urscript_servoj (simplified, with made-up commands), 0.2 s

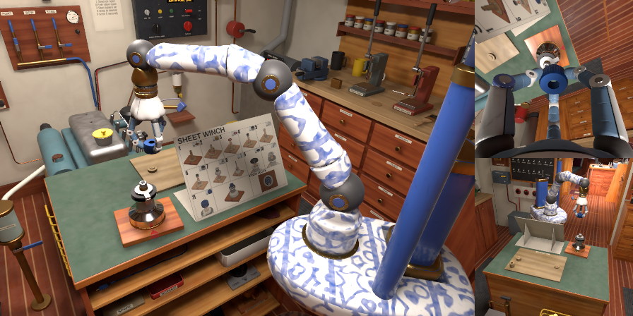R joints 12 33 15 59 -8 88 -77, 596 -36 326, 1 0 -100, 22 98 0, 39, tips 0 -28 146, 24 13 146, -23 13 146. Torso joints 571. Base. Camera 212 721 793, 15 -84 -53, -98 -19 3
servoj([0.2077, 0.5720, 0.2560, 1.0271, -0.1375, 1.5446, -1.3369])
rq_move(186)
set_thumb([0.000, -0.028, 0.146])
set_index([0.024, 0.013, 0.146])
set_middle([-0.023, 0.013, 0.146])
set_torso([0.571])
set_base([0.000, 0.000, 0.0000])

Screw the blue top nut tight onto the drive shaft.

servoj([0.2086, 0.6087, 0.2582, 1.0300, -0.1463, 1.5061, -1.3647])
rq_move(213)
set_thumb([0.000, -0.003, 0.135])
set_index([-0.008, -0.006, 0.125])
set_middle([0.008, -0.004, 0.125])
